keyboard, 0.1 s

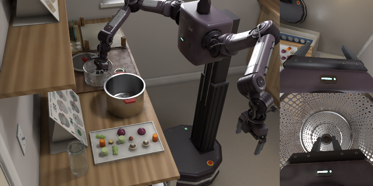R -259 1225 1621, -21 97 -13, -54 0 84, 37. L 440 944 825, 0 100 0, 37 0 -93, 110. Base. Camera 1263, 0 64 77, 100 -1 0

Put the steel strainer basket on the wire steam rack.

R> r21 x36
